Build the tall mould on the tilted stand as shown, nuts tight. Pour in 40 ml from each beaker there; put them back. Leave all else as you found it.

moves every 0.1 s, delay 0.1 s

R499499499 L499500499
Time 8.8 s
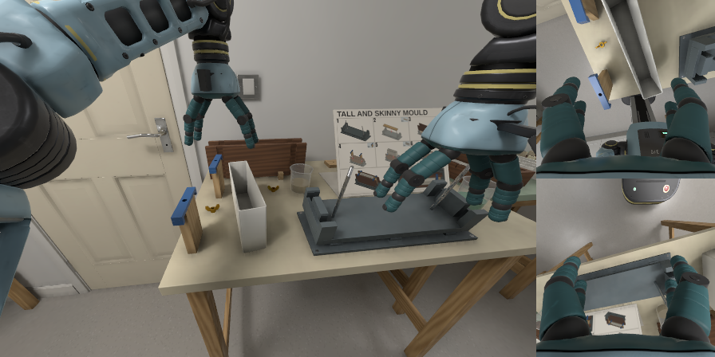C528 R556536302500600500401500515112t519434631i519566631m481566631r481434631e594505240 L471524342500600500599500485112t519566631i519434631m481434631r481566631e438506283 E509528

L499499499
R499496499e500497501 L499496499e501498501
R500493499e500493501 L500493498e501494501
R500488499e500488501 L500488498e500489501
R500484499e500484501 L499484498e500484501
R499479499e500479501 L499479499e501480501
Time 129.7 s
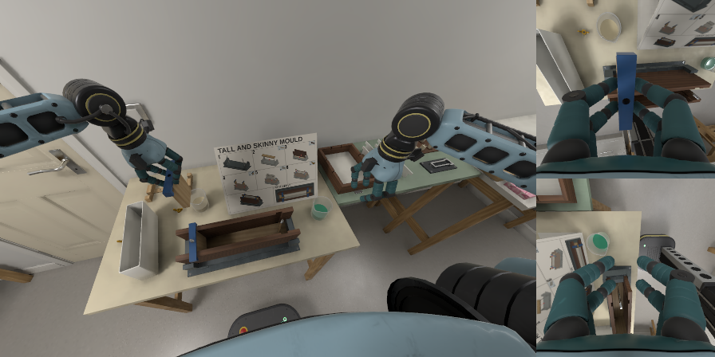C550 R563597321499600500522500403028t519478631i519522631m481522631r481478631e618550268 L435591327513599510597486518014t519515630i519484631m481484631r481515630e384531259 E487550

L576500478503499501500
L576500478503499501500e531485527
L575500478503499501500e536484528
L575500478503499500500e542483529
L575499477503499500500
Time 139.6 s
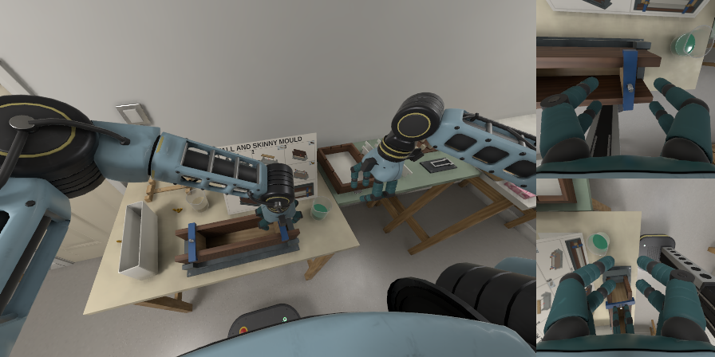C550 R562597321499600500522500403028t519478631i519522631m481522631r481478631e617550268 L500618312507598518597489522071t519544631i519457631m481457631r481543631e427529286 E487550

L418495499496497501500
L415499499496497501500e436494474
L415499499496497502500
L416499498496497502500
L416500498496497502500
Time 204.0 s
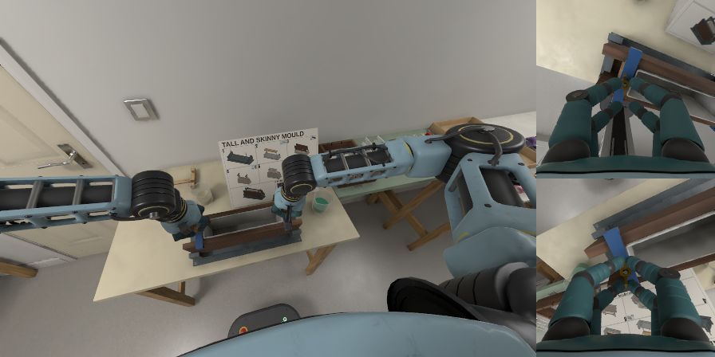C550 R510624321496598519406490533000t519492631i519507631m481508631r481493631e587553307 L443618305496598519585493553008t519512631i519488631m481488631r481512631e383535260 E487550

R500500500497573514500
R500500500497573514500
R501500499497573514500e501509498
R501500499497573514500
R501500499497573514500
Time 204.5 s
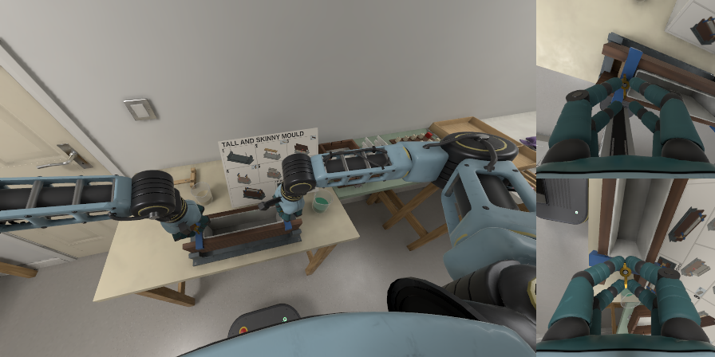C550 R510624322496598518467482593000t519492631i519507631m481508631r481493631e587557306 L443618305496598519585493553008t519512631i519488631m481488631r481512631e383535260 E487550

R501500499497573514500
R501500499497573514500e500508498
R500500499497572514500
R500500499498569513500
R500500499498551509500
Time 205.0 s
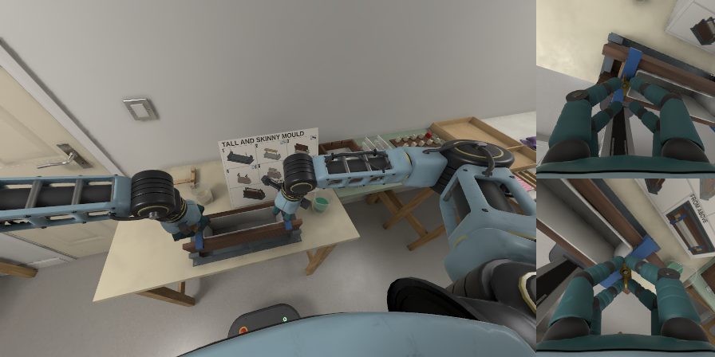C550 R510624321495598518561489578000t519492631i519507631m481508631r481493631e588560305 L443617305496598519585493553008t519512631i519488631m481488631r481512631e383535260 E487550

R500500499499530505500
hold
hold
hold
hold
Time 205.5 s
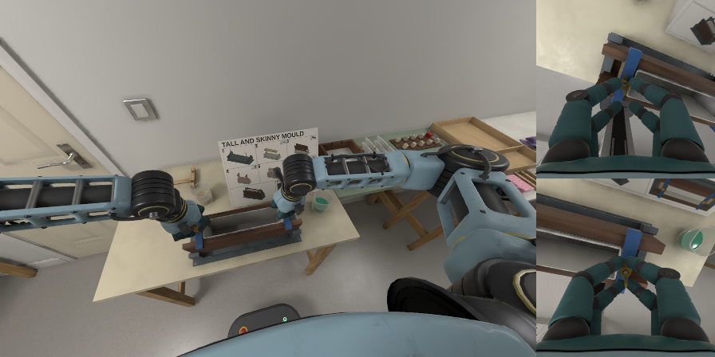C550 R510624322496598518590496544000t519492631i519507631m481508631r481493631e588562305 L443618305496598519585493553008t519512631i519488631m481488631r481512631e383535260 E487550

Rt500506498i500491496m500490496r500508496 L500505500
Rt500502499i500497499m500497499r500503499 L499511501
Rt500499500i500501500m500501500r500499500 L499516502
R500498498t500497500i500503500m500503500r500497500 L499517503500503501500
R501490497t500497500i500503500m500503500r500497500 L499513502499521504500
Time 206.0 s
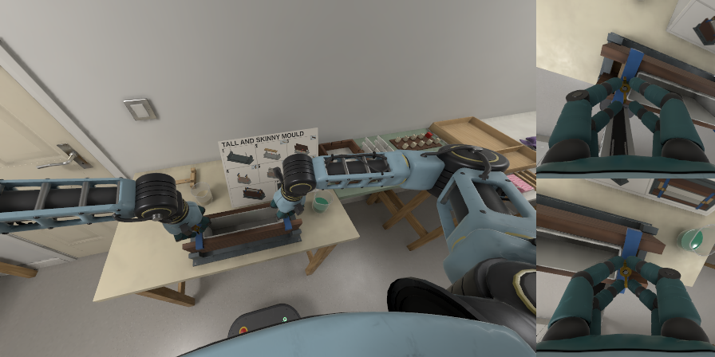C550 R510624322496598518590496544002t519491631i519508631m481509631r481492631e588562305 L443621306496598519585494553008t519512631i519488631m481488631r481512631e383536261 E487550

R501483496500497500500 L499508501498541508500
R501483496501479496500i500502500m500501500r500498500 L500503499498558511500e504493503
R501489496502458492500r500498500 L501500498498566512500
R501494498503441489500 L501499499497569513500
R501498499503433487500t500499500i500501500m500501500e500490502 L500500499497570513500
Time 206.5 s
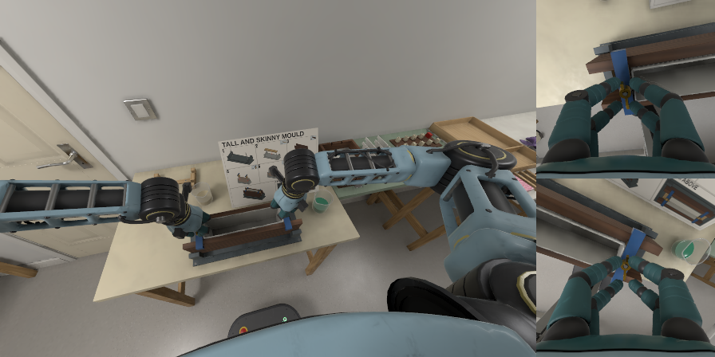C550 R510619321496598519576491565007t519488631i519511631m481512631r481488631e589560305 L443624306496598519600505496010t519512631i519486631m481488631r481513631e385536263 E487550

R501499499503429487500 L500500499497571513500r500499500
R500499499503428486500 L500500499497571513500i500503499e500500500
R500499499503428486500 L500499499497571514500
R500500499503428486500e499491502 L500499499497571514500r500498500
R500500499503428486500 L500500499497571514500
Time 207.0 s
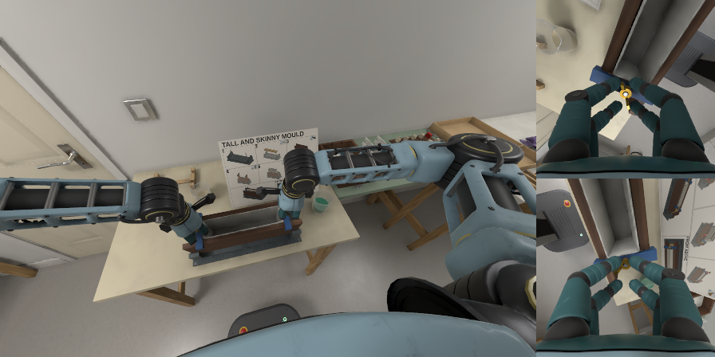C550 R510619320496598519490481598009t519487631i519512631m481513631r481488631e588557305 L442624306496598519553518417010t519512631i519486631m481488631r481514631e385534263 E487550

R500500499503428486500 L501500499497571513500e498503499
R500499499503428486500e499491502 L500500499497570513500i500503499r500497499
R500499499503428487500 L500499499497570513500e499503499
R500499499503427487500e497487502 L500499499497570514500
R500500499503427486500 L500500499497567513500r500497499
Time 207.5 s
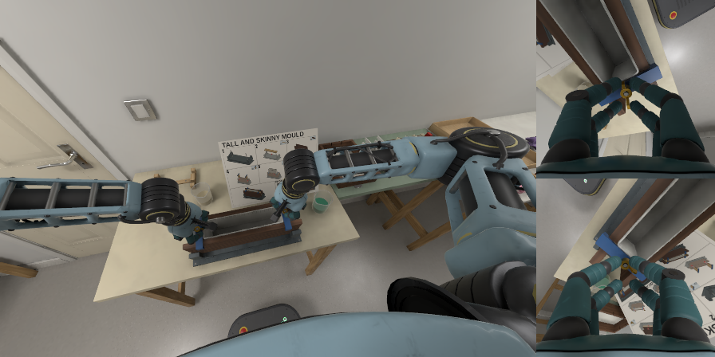C550 R510619321495598519408489537009t519487631i519512631m481513631r481488631e588553306 L443624306496598519452515413009t519512631i519488631m481488631r481513632e386534263 E487550

R501499499503427486500 L500499499498550510500r500497499
R500501499503431487500 Li500502500
R500509500503450490500
R499517502502474495500 L500500499500505501500r500497499
R499517502500509502500
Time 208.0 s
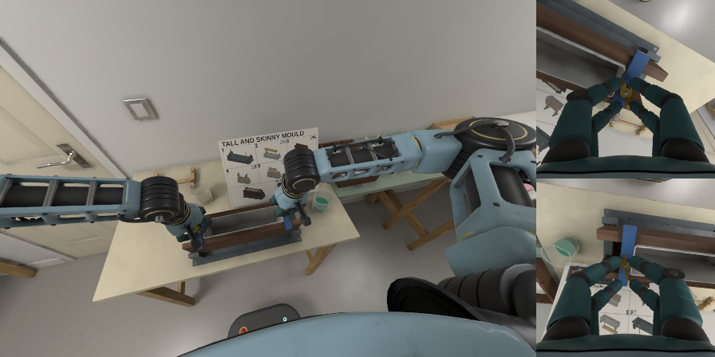C550 R510620321495598519408503462009t519487631i519512631m481513631r481488631e588550306 L442623306496598519419508441008t519512631i519488631m481488631r481513631e386532263 E487550

R500511501498540507500e498509501 Lr500496499
R500505500497560512500e500510499 L501499499500500500500
R500501499497570513500e502509499
R501501499497574514500t500501500 Li500501500
R501500499497575514500m500499500 Li500500499
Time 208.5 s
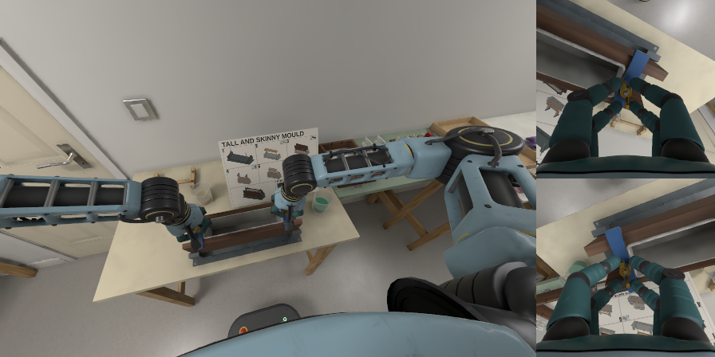C550 R510624321496598518402493517010t519486631i519512631m481513631r481488631e587554306 L442623306496598519419508442008t519512631i519489631m481488631r481512631e386533263 E487550

R500500499497575514500e502511498 Lr500497498
R500500499497575514500t500502500
R500500499497575515500e501508498 L500500499i500499500
R500500499497575515500m500498499 Lr500498499
R501500499497575515500t500502499
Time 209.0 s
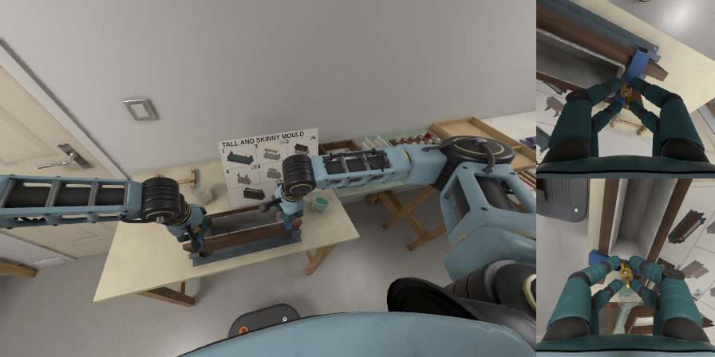C550 R510624321496598518464481592009t519487632i519512631m481513631r481488631e588558306 L442624306496598519419508442008t519512631i519488630m481488631r481512631e386533263 E487550

R500499499497575514500
R500499499497575514500e500511498
R500499499497575514500m500498500
R500499499497575514500
R501500499497572514500e501509497
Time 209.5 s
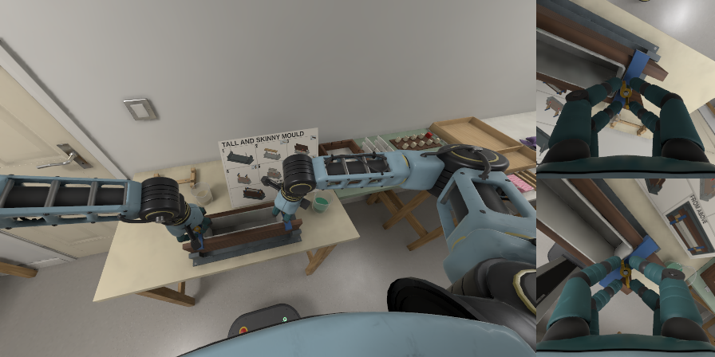C550 R510624321496598518569490572009t518487631i519512631m481513631r481488631e588563304 L442624306496598519419508442008t519512631i519488631m481488631r481512631e386533263 E487550

R501500499498553510500
R501500499499531506500
Rm500498499
R500500499500505501500 Lr500499500
Rm500498499
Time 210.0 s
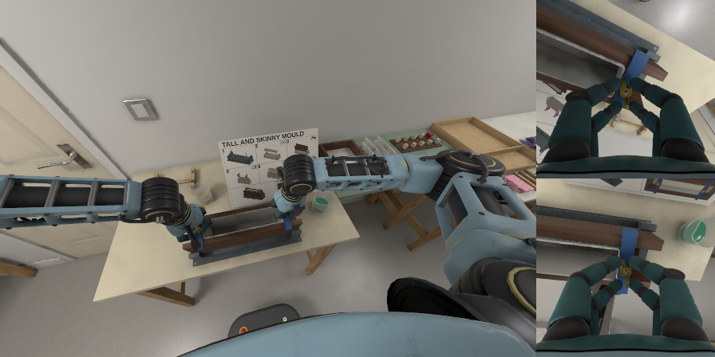C550 R510624321496598518594498534009t518487631i519512631m481512631r481488631e589565304 L442624306496598519419508442008t519512631i519488631m481488631r481512631e386533263 E487550

hold
hold
R501490497 L501490497
R501482495500496499500 L501482496500496499500
R501481495501477496500 L501482496501477496500
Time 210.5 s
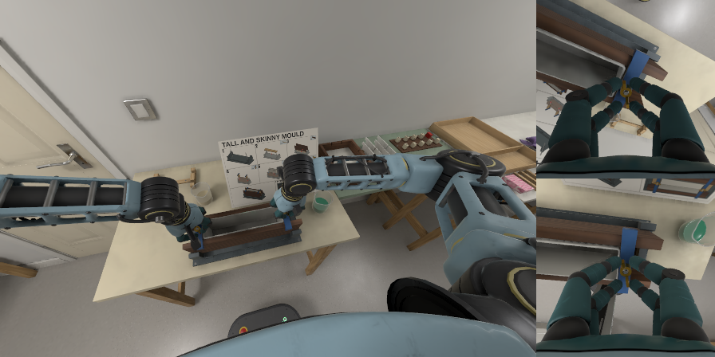C550 R510623321495598518594498533008t518488631i519512631m481512631r481488631e588565304 L443623306496598519419508442008t519512631i519488631m481488631r481513631e386533263 E487550

R501488496502455491500 L501488496502455492500
R501494498503438488500t500499500m500501500e499489503 L501495497503438488500r500501500e498503498
R500498499503429486500e499488503 L500498498503429486500r500501500e498504498
R500499500503426486500 L500499499503426485500
R500500499503424486500 L500499499503424485500
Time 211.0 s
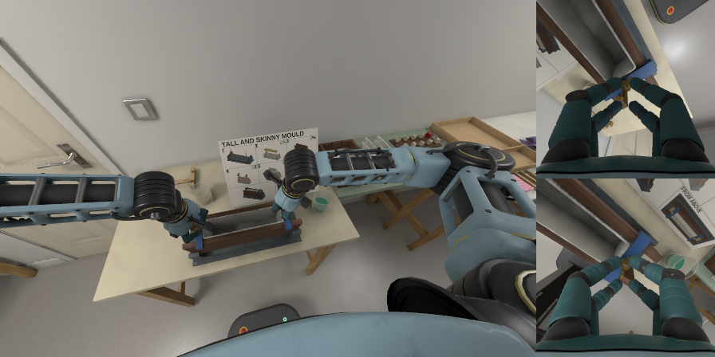C550 R510619320496598518554487583008t518488631i519512631m481512631r481488631e589561305 L443619305496598519472517406008t519512631i519488631m481488631r481512631e385532261 E487550

R500500499503424486500 L500499499503424486500
R500499499504424486500e499489502 L500500499504424486500
R501499499504424486500 L500500499504424486500
R501499499504423485500 L500500499504424485500e498507499
R501500499503423485500 L500500499504423485500
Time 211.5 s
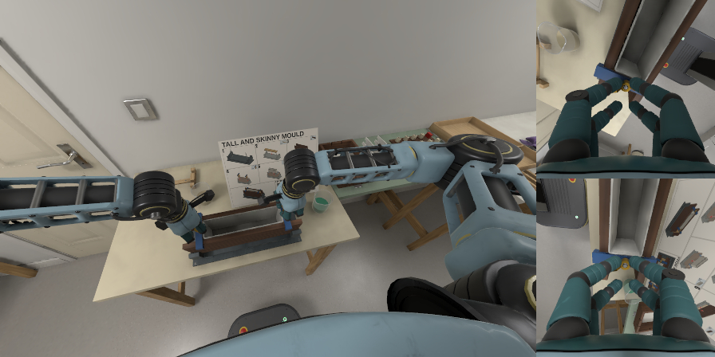C550 R510619321495598519456481588009t518487631i519512631m481512631r481488631e589557305 L443619305496598519568517428008t519512631i519488631m481488631r481513631e383535261 E487550

R500500499503424485500 L500499499503423485500
R500499499503424485500e499491502 L500500498503424485500
R500499499503424485500 L500500499503424486500
R500499499504424485500 L500500499504424486500e499507500
R500501499503427486500e498491502 L500501499503427487500
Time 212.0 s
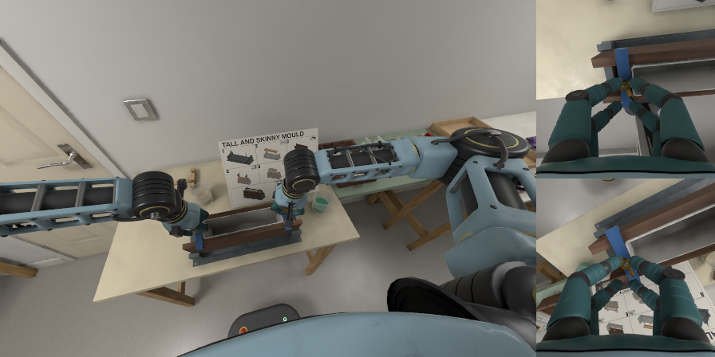C550 R510619321496598519400496496009t518487631i519512631m481512631r481488631e588553306 L443619305496598518595498532008t519512631i519488631m481488631r481513631e382539260 E487550

R500510500502446490500 L500509500503446490500
R499517502501472495500 L500517502501472495500
R499517502500509502500 L500517502500509502500
R500511501499540508500 L500511501498540507500
R500504500498562512500e501510499 L500504500498561511500
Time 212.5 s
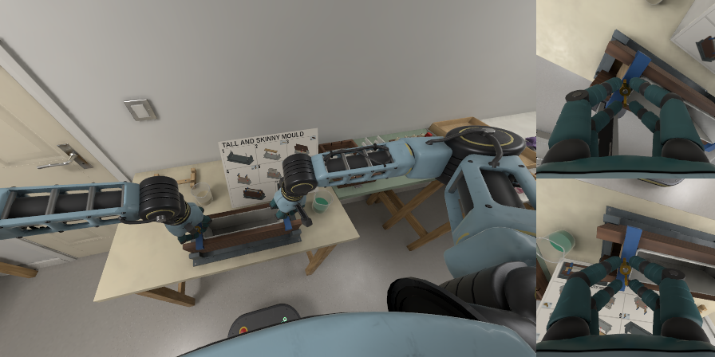C550 R510624321496598518408503461009t518487631i519512631m481512631r481488631e587553306 L442624306496598518577492563008t519512631i519488631m481488631r481513631e382542261 E487550

R501501499497572514500e501508499 L500501499497572513500e504491503
R501500499496575514500 L501500499497575514500i500501500
R501500499496576514500t500501500 L500500499497576515500
R500500499496576515500m500499500 L500500499497576514500i500502500
R500500499497577515500t500502500e501511498 L500500499497577515500r500499500e505489503
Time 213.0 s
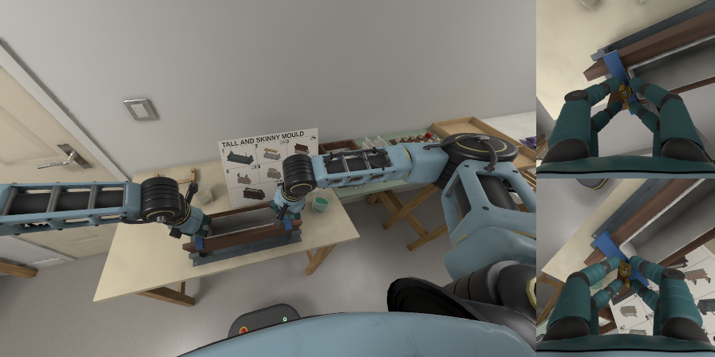C550 R510624322496598518415487551010t518486631i519512631m481514631r481488631e588557306 L442624306496598519596509475010t519512631i519486631m481488631r481513631e384539262 E487550

R500500499497577515500 L500500499497577515500i500503500
R500500499497577514500m500498500 L501499499497577515500
R500500499497576514500 L500499499496577515500i500503499r500498500
R500500499497576514500e500510498 L500500499496577514500i500503499
R500500499497577515500 L500500499496577514500e501500501
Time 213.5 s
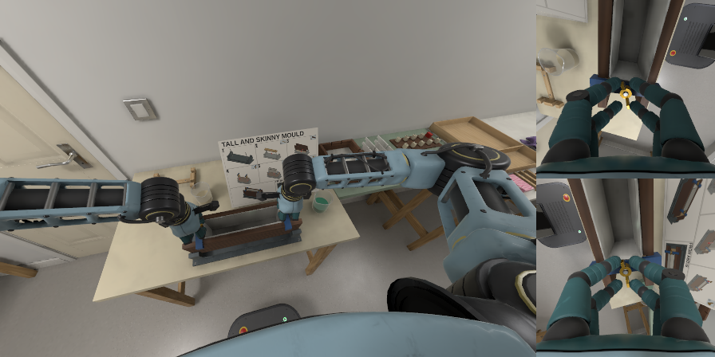C550 R510624321496598518513483598009t518487631i519512631m481513631r481488631e588562305 L442624306496598519515519403009t519512631i519487632m481488631r481514632e386534263 E487550

R500499499497577515500 L500500499497576514500i500503499
R500499499497577515500m500498499 L500499499497576515500r500498499
R500500499497573514500 L500499499497573514500
R500500499498554510500 L500499499498554511500i500503499r500497499
Rt501502499 L500500499498532506500
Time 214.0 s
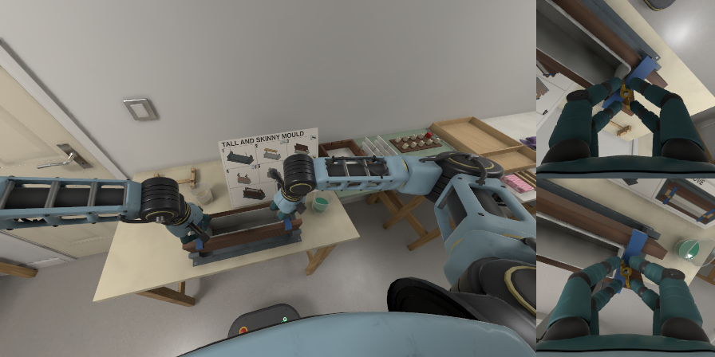C550 R510624321495598518587495549009t518487631i519512631m481513631r481488631e588566303 L442624306496598519431511429009t519512631i519487631m481488631r481513631e386534263 E487550

hold
R500499499500505501500 Li500502499
hold
Rt500501500
Li500501499
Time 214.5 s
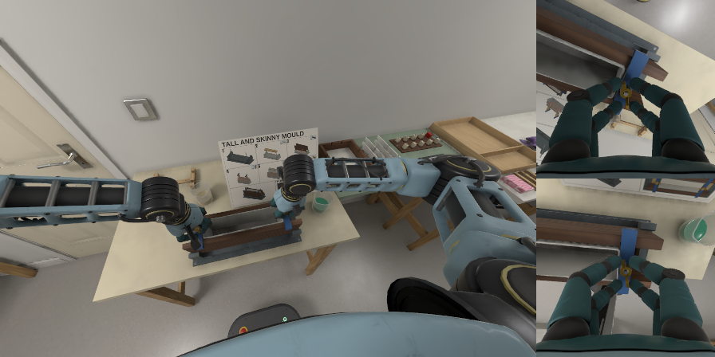C550 R510624321495598518595498532008t519488631i519512631m481513631r481488631e588567303 L442624306496598518418507443008t519512631i519488631m481488631r481513631e386533263 E487550

R500498499t499501500e499495502 L501498499
R501490497 L501490497
R501483496500496499500 L501482496501496499500r500498499
R501483495501477496500 L501482496502478496500
R501488496502455491500m500499500 L501488497502456492500i500499500e498497496
R501494498503438488500t500499500m500501500 L501495498502438489500i500499501r500501500
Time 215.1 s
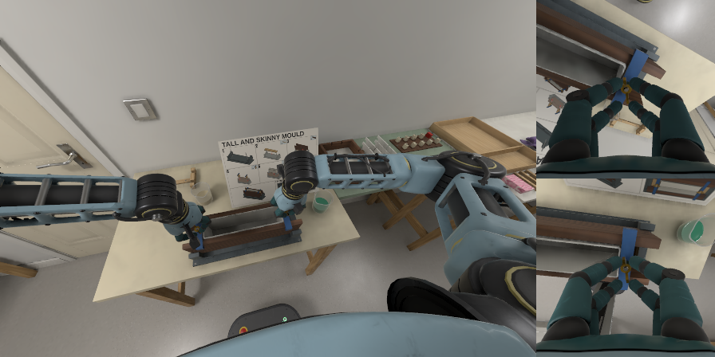C550 R510620321495598518593497537007t518489631i519512631m481512631r481488631e589565303 L443620305496598519422509439007t519512631i519489630m481488631r481511631e385532261 E487550

R501498499503429486500 L500498499503429486500
R500500499503426486500e499489503 L500499499503425486500
R500500499503424486500 L499499499504424486500
R500499499503424486500 L500499498504424486500e497507499
R500499498503424486500 L500500498504424485500
